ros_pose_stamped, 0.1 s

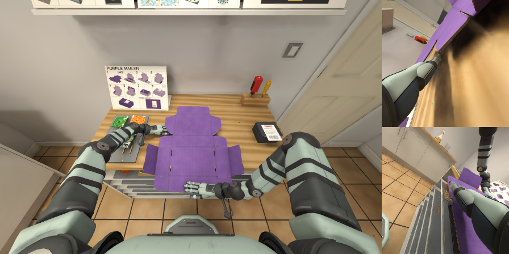R 276 -41 807, -7 31 -95, 32 91 27, 25, tips 46 87 62, 23 120 82, 4 129 85, -15 122 82. L 639 188 830, 25 -20 -95, -30 91 -27, 25, tips 46 -87 62, 23 -120 83, 3 -129 85, -14 -121 82. Base. Head 0 50. Camera 132 1 1520, 64 0 -77, 0 -100 0
right_pose: {position: {x: 0.2764, y: -0.0412, z: 0.8071}, orientation: {x: -0.157, y: -0.975, z: -0.147, w: 0.060}}
right_gripper: {position: 0.0249}
right_thumb: {thumb_x: 0.0462, thumb_y: 0.0871, thumb_z: 0.0625}
right_index: {index_x: 0.0225, index_y: 0.1201, index_z: 0.0819}
right_middle: {middle_x: 0.0036, middle_y: 0.1290, middle_z: 0.0854}
right_ring: {ring_x: -0.0152, ring_y: 0.1219, ring_z: 0.0821}
left_pose: {position: {x: 0.6390, y: 0.1879, z: 0.8301}, orientation: {x: -0.170, y: 0.972, z: -0.122, w: 0.108}}
left_gripper: {position: 0.0249}
left_thumb: {thumb_x: 0.0463, thumb_y: -0.0870, thumb_z: 0.0624}
left_index: {index_x: 0.0225, index_y: -0.1199, index_z: 0.0825}
left_middle: {middle_x: 0.0034, middle_y: -0.1293, middle_z: 0.0855}
left_ring: {ring_x: -0.0145, ring_y: -0.1212, ring_z: 0.0817}
base: {forward: 0.0000, left: 0.0000, turn_left: 0.000}
head: {pan: 0.002, tilt: 0.874}

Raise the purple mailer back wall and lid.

right_pose: {position: {x: 0.2764, y: -0.0410, z: 0.8077}, orientation: {x: -0.158, y: -0.975, z: -0.146, w: 0.061}}
right_gripper: {position: 0.0248}
right_thumb: {thumb_x: 0.0463, thumb_y: 0.0870, thumb_z: 0.0625}
right_index: {index_x: 0.0226, index_y: 0.1201, index_z: 0.0819}
right_middle: {middle_x: 0.0035, middle_y: 0.1289, middle_z: 0.0853}
right_ring: {ring_x: -0.0152, ring_y: 0.1249, ring_z: 0.0751}
left_pose: {position: {x: 0.6391, y: 0.1879, z: 0.8301}, orientation: {x: -0.170, y: 0.972, z: -0.122, w: 0.108}}
left_gripper: {position: 0.0251}
left_thumb: {thumb_x: 0.0464, thumb_y: -0.0870, thumb_z: 0.0624}
left_index: {index_x: 0.0229, index_y: -0.1209, index_z: 0.0807}
left_middle: {middle_x: 0.0034, middle_y: -0.1294, middle_z: 0.0854}
left_ring: {ring_x: -0.0145, ring_y: -0.1222, ring_z: 0.0817}
base: {forward: 0.0002, left: 0.0000, turn_left: 0.000}
head: {pan: 0.005, tilt: 0.873}
